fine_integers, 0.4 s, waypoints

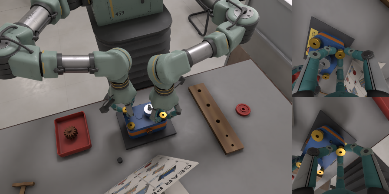R 417 -125 95, 0 0 -100, -99 -15 0, 25, tips 0 -20 146, 18 11 146, -18 10 145. L 485 -5 95, 1 0 -100, 54 84 0, 25, tips 0 20 145, 18 -10 146, -18 -11 146. Base. Camera 864 -162 763, -57 15 -80, 31 95 -5
41673,-12514,9508,-23776,20460,-32,2475,0,-1993,14554,1823,1054,14559,-1757,985,14550,48464,-505,9464,8838,30086,20,2490,0,2020,14539,1784,-1021,14579,-1757,-1076,14552,0,0,0

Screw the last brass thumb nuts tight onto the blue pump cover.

41615,-12468,9538,-23479,20792,-61,522,0,-891,14045,322,198,13768,-287,167,13779,48461,-482,9478,9279,29993,19,566,0,963,14117,227,-134,13804,-284,-212,13823,-8,2,0
